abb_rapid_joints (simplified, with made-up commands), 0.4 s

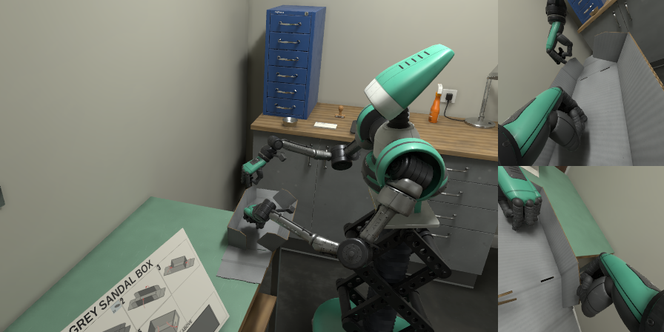R joints 26 34 -16 102 47 -70 -10, 546 -211 70, 7 3 -100, 85 52 8, 0, tips 21 44 81, 17 52 125, 6 43 74, -10 40 66, -22 39 60. L joints 32 21 -34 89 66 -62 -46, 502 1 15, 8 -23 -97, -30 92 -24, 0, tips 21 -44 80, 18 -47 123, 7 -43 75, -10 -41 66, -22 -39 60. Torso joints 263. Base. Camera 438 1374 926, 7 -90 -43, -100 -8 2
T_ROB_R: MoveAbsJ [26.2,34.3,-15.6,102.2,46.8,-69.8,-10.4], v10, fine, tool0;
T_ROB_R: g_MoveTo 0.0;
T_ROB_R: Set_thumb [21.2,44.2,80.5];
T_ROB_R: Set_index [16.5,51.8,125.5];
T_ROB_R: Set_middle [6.2,43.4,74.4];
T_ROB_R: Set_ring [-10.4,40.1,66.5];
T_ROB_R: Set_little [-22.1,38.7,59.9];
T_ROB_L: MoveAbsJ [32.4,20.7,-34.4,89.5,65.6,-61.6,-45.8], v10, fine, tool0;
T_ROB_L: g_MoveTo 0.0;
T_ROB_L: Set_thumb [20.8,-44.2,80.4];
T_ROB_L: Set_index [17.5,-46.6,123.2];
T_ROB_L: Set_middle [6.5,-43.3,74.7];
T_ROB_L: Set_ring [-9.9,-40.6,66.4];
T_ROB_L: Set_little [-22.3,-38.7,59.7];
Set_torso [263.2];
Set_base [0.0,0.0,0.0];

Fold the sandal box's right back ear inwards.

T_ROB_R: MoveAbsJ [28.5,29.8,-18.9,103.1,42.2,-68.7,-6.3], v150, fine, tool0;
T_ROB_R: Set_thumb [21.2,44.3,80.6];
T_ROB_R: Set_index [17.6,47.0,124.4];
T_ROB_R: Set_middle [6.2,43.2,74.8];
T_ROB_R: Set_ring [-10.4,40.1,66.4];
T_ROB_R: Set_little [-21.8,39.0,60.3];
T_ROB_L: MoveAbsJ [32.2,20.5,-34.8,87.9,65.3,-61.1,-46.7], v20, fine, tool0;
T_ROB_L: Set_thumb [21.3,-44.0,80.8];
T_ROB_L: Set_index [16.5,-50.2,125.0];
T_ROB_L: Set_middle [6.5,-43.3,74.6];
T_ROB_L: Set_ring [-9.5,-40.4,67.2];
T_ROB_L: Set_little [-22.2,-38.6,59.5];
Set_base [-0.1,-0.1,0.0];
